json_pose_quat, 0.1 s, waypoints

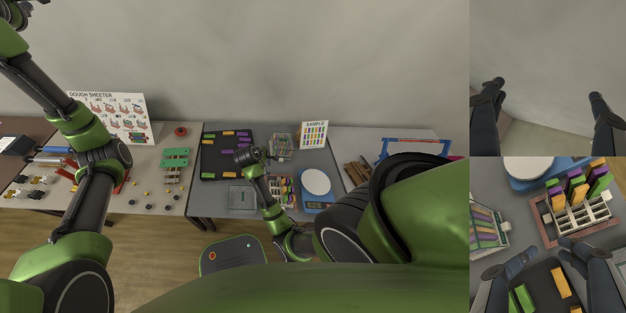R 423 -263 103, -15 -41 -90, -84 53 -10, 30, tips 0 -24 145, 12 24 147, -12 23 147. L 715 346 728, 94 17 28, 26 16 -95, 126, tips 0 75 145, 12 -74 147, -12 -74 147. Base. Head -14 57. Camera 102 -16 781, 53 -13 -84, -24 -97 0
{"right": {"position": [0.423, -0.263, 0.103], "rotation": [0.165, 0.463, -0.858, 0.148], "gripper": 0.030, "thumb": [0.000, -0.024, 0.145], "index": [0.012, 0.024, 0.147], "middle": [-0.012, 0.023, 0.147]}, "left": {"position": [0.715, 0.346, 0.728], "rotation": [0.642, -0.436, 0.410, -0.479], "gripper": 0.126, "thumb": [0.000, 0.075, 0.145], "index": [0.012, -0.074, 0.147], "middle": [-0.012, -0.074, 0.147]}, "base": [0.000, 0.000, 0.000], "head": [-0.242, 0.994]}

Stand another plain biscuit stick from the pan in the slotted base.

{"right": {"position": [0.487, -0.213, 0.103], "rotation": [0.075, 0.474, -0.875, 0.061], "thumb": [0.000, -0.023, 0.145]}, "left": {"position": [0.714, 0.346, 0.728], "rotation": [0.640, -0.438, 0.412, -0.477]}, "base": [0.000, 0.000, 0.001], "head": [-0.240, 0.994]}
